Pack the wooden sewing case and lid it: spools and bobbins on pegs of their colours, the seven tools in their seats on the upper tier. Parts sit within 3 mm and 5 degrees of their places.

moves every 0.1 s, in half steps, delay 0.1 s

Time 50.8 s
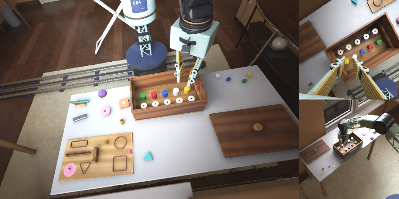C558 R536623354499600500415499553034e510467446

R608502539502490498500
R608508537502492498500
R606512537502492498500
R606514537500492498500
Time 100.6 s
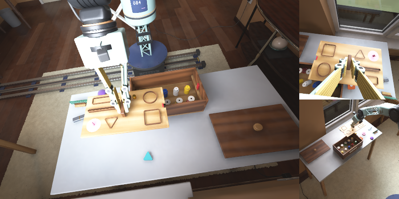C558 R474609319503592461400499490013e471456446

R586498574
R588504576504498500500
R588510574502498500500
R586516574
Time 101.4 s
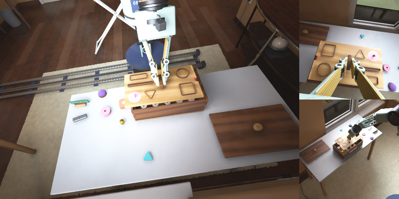C558 R507614348504592461401500489013e491446455

R511534511
R500522502
R500512500
R500504500
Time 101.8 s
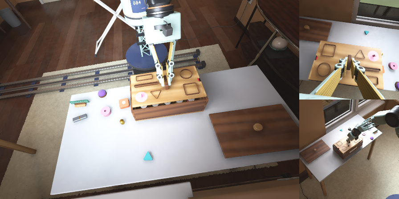C558 R509620350505593463401500488013e491449453

hold
hold
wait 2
R500502500
R500506500
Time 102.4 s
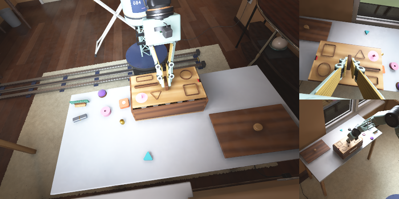C558 R509621350505593463401500488013e491450453

R500510500
R500510502
R500510502
R500510500
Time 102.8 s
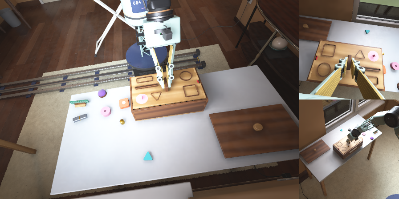C558 R509624350505593463401500488013e492451452

R500510500
R500510500
R500510500
R500510500
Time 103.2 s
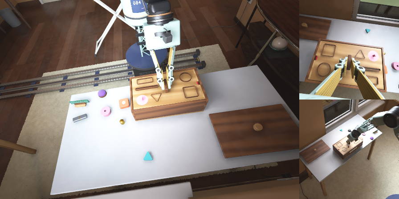C558 R509626350505593463401500488013e492453450

R500510500
R500510500
R500512502
R500510502
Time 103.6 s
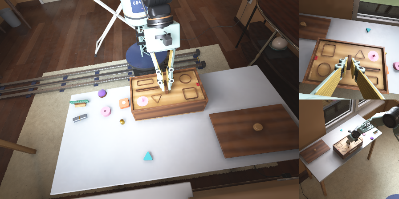C558 R509628350505593463401500488013e492455449

R500510502
R500510500
R500510500
R500508500
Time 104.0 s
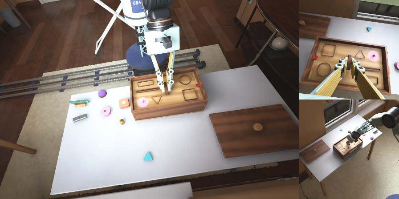C558 R509631350505593463401500488013e492456448

R500508500
R500510500
R500512500
R498508500
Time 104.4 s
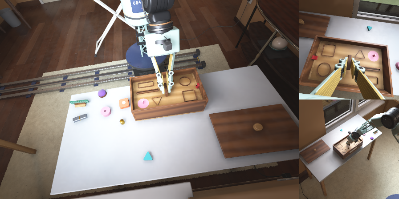C558 R509633350505593463401500488013e493458447

R498506500
hold
hold
hold
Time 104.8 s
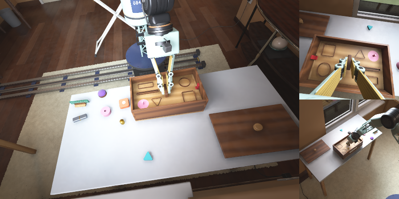C558 R509634350505593463401500488013e493459447

R500502500500500500510
R500502500500500500504
hold
R500500502
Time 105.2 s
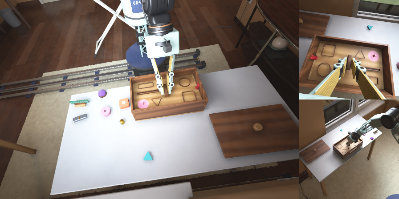C558 R509634350505593463401500488018e493459447

hold
hold
hold
R500488500
R500474500
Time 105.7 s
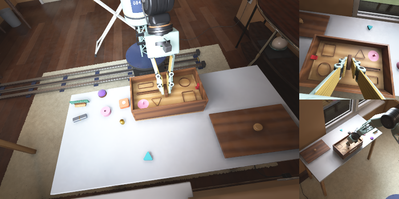C558 R509634350505593463401500488018e493458447

R500454500
R500442496
R495444482500498500500
R488456465502496500503
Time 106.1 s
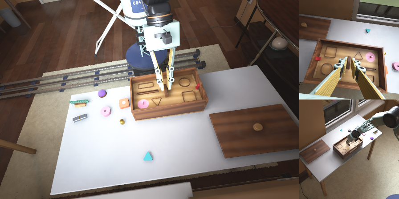C558 R509623349505592462401500488018e491452451

R479478435502492500500
R472486413500488500512
R467498400498484500500
R467506396496482500511
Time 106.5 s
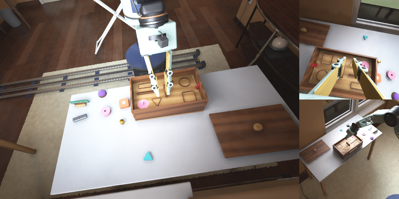C558 R504620333507593464402500480030e486458446

R465510394496480498500
R465516394496480498508
R463522394494480498500
R467526396494478498500
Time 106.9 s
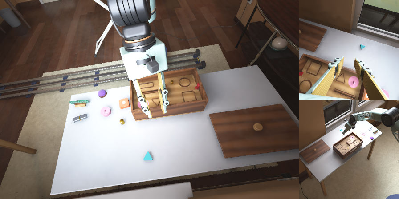C558 R497622311512593466406500466046e478475436

R467532396494480498500
R467536398494482498500
R469540407492486498500
R472542415492488498500
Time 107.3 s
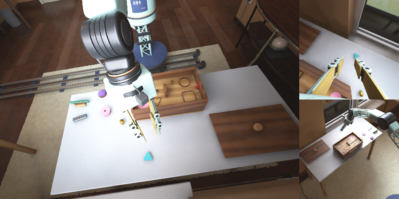C558 R490629291517593469411501454046e472500425

R478548429492492498500
R483556443492494498500
R490554462
R495544480
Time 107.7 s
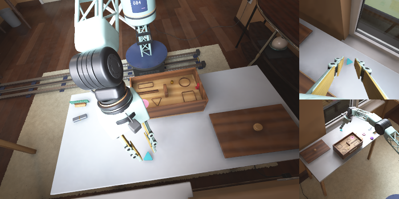C558 R486639280519593468414501449046e468525420

R500528492
R500518498
R500510500
R500504500
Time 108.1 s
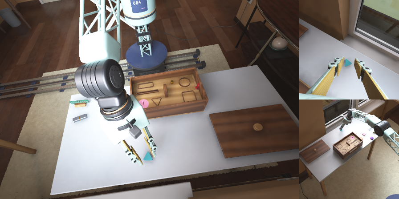C558 R486643279520592466414500450046e468527420

hold
hold
R500502500
R500510500
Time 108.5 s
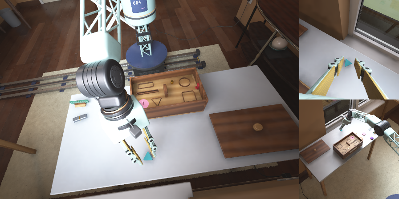C558 R486643279519592466414500450046e468526420

R500520500498500498500
R500530500496498496500
R500530500494498496500
R500524500
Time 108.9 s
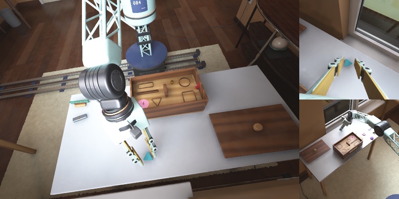C558 R486648279521591464414500449046e467528419

R500512500498500500480
R500506500500500500500
R500504500
hold
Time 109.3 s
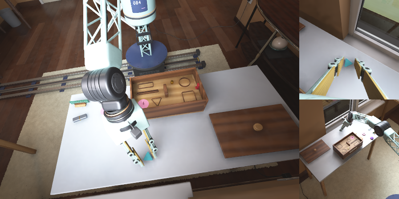C558 R486650279522591464414500449038e467529419

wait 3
R500500500500500500491
hold
hold
R500490500
R500476504
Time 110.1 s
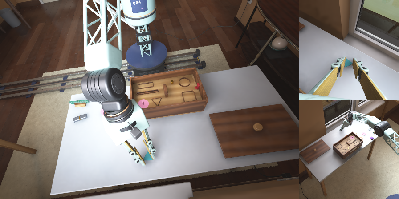C558 R486650279522591463414500449032e467528419

R503456518500504500500
R508442534500510500500
R511436552502518502500
R513436563504524502500
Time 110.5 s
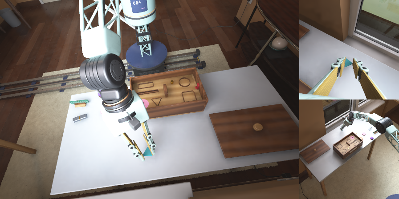C558 R487638287519590460410500457032e469508423

R515442569506528502500
R516444573506532502500
R516452573506536502500
R516456571506538502500
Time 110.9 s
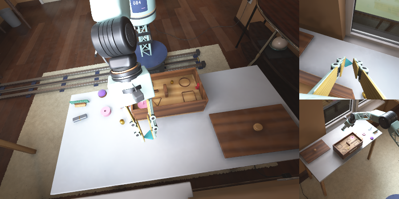C558 R490627302509590456402500480032e475483432

R513462565506536502500
R513470561506536502500
R513474559506534502500
R513476557504534502500
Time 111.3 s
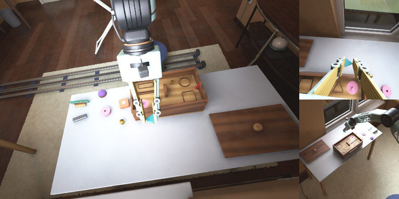C558 R493621313500590456400501501032e482468439

R511478558504534502500
R511484564504536502500
R513488567502534502500
R514502571502532504500
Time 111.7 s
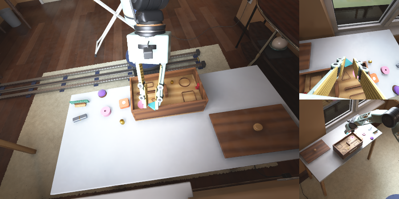C558 R495617326491590458403502524032e489459446

R513518569504530504500
R509542554504522502500
R506556534502512502500
R501554514502506500500
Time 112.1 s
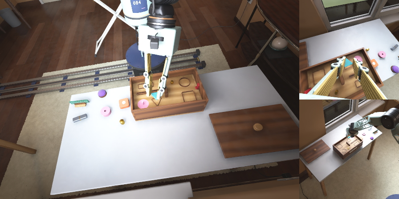C558 R498624338484590460408500539032e495459447

R500540504
R498522500
R500514500
hold
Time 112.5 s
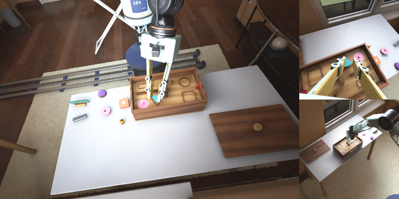C558 R498630339483591461408500540032e496462445

hold
hold
R500504498
R500510498
R500514498
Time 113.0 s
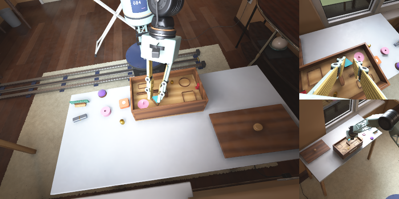C558 R498631338483591461408500540032e496463444

R500514500
R500510500
R500506500
R500502500
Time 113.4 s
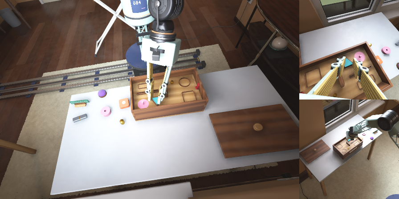C558 R498633338483591461408500540032e496465443

hold
hold
R500500500500500500510
R500500500500500500505
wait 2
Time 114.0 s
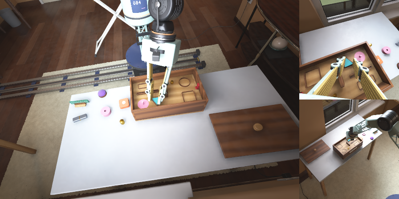C558 R498634338483591461408500540042e496465443

hold
hold
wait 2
R500490500
R498476500
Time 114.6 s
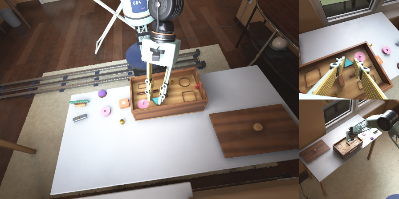C558 R498632338483591461408500540037e496465444

R486460499502498500500
R472454497504496500500
R460464496506494498500
R454478494506492498500
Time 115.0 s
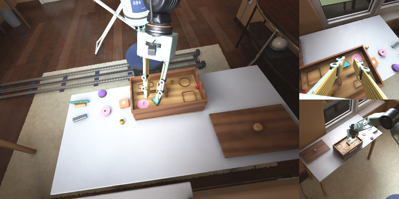C558 R492624338485592463407500537037e492459446

R450486494506492498500
R448488495506492498504
R448488495508490498500
R446494493508488498508
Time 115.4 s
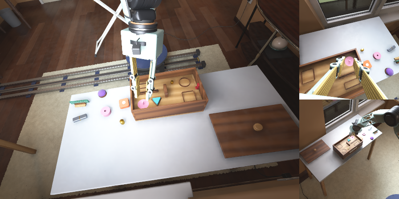C558 R482622337488593466405500532041e483457446

R446496493508488498500
R442496495508488498513
R428496494508484498500
R411498490510478498518
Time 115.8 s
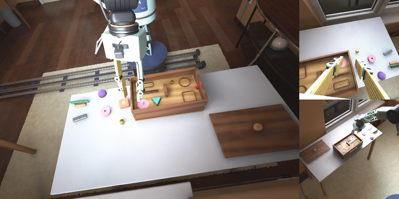C558 R470621335493595470402499522058e472458445

R395500489512474497500
R391506487514470497515
R387508488514468497500
R387510488514470499503
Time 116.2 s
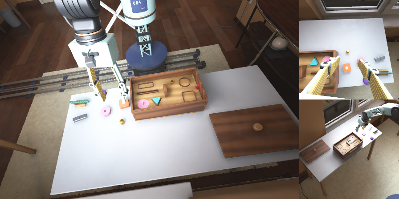C558 R448622333500598479400500502082e455464441

R387516488514470501500
R389520487514472503500
R389524487512474503500
R389528487512476503500
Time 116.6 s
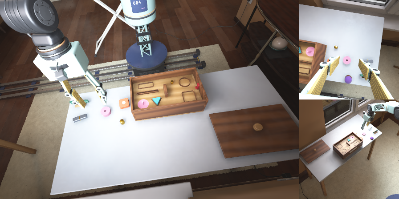C558 R425625330503599490402501481084e440477436

R393536487512478505500
R397544487510482505500
R417554490508486506500
R438558493504492506500
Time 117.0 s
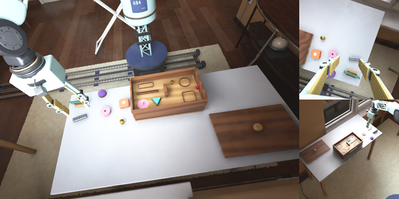C558 R403635328502600500406502467084e428496431

R468554496502496506500
R488542499
R498526500
R502518500
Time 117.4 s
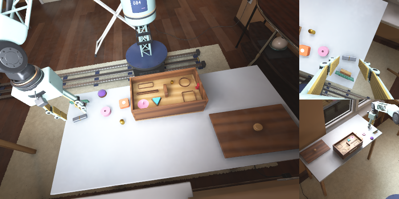C558 R400642328501600501406501466084e426505429

hold
R500504500
R500500500
hold
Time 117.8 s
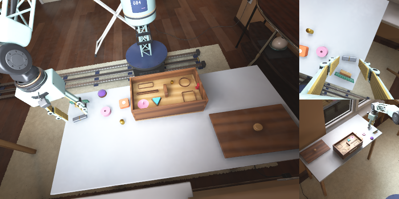C558 R400643328500600500406500466084e427505429

hold
R500508500
R500518498
R500528498
R500532496
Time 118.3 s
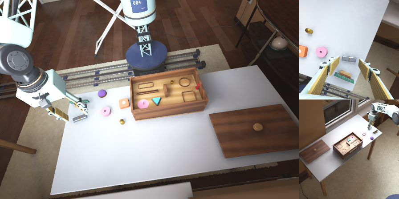C558 R400646328500600500406500466084e427507428

R500526498
R502518500500498500480
R502508500
R500504500498500500500
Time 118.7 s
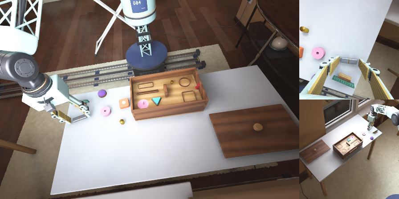C558 R400651327500600501406500465075e427510427

hold
hold
hold
R500502498500500500491
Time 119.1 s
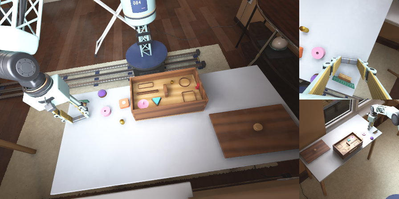C558 R400651327500600500406500466069e426510428

hold
hold
hold
R500490500
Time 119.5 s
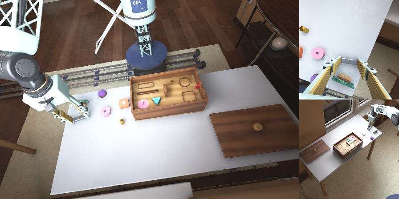C558 R400651327500600500406500466069e426510428

R504476502
R522454509
R545440518500502500500
R570434529502504500500
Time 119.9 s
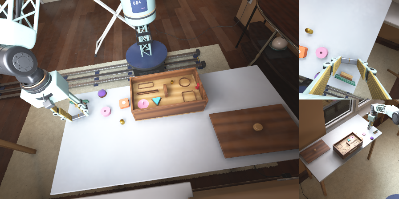C558 R404643329500600499406500466069e429500430

R588438534502506500500
R596448537504508500500
R600452539504508500500
R602458539504508498500
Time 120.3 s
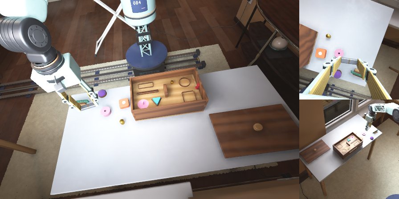C558 R426631337499600498404498472069e441481434

R604462541504508498500
R604464541504510498500
R604468541504510498500
R606472541504510498500
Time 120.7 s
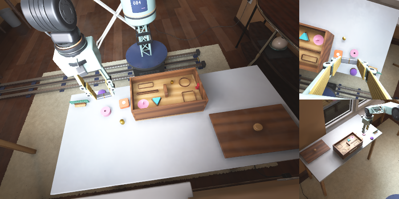C558 R445624345499600498402499478069e454468439

R606476541504510498500
R608482543504510498500
R608486543504508498500
R608498541502506498500
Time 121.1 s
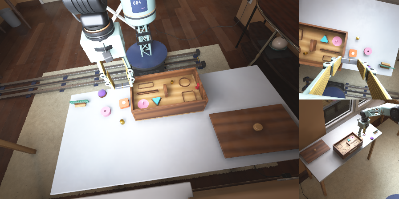C558 R466620353499600499401499485069e467459444

R602508539502506498500
R584526532502506498500
R559538523
R533542510
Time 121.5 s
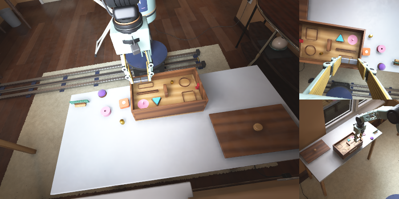C558 R484624360499600499401499488069e478458445

R512540503
R500526500
R498514500
hold
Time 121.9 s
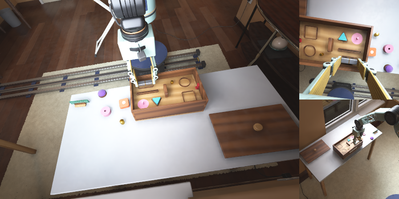C558 R485630361500600500401500488069e478461443

R500502500
hold
hold
R500506500
R500510500
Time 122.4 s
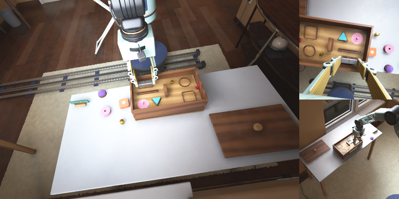C558 R485631361500600500401500488069e478462443

R500514500500502500500
R500514500
R500512500500500500500
R500510500
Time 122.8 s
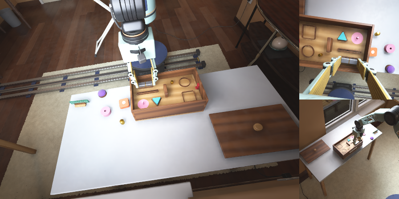C558 R485633361500600500401500489069e478464442

hold
hold
R500500500500500500510
R500500500500500500505
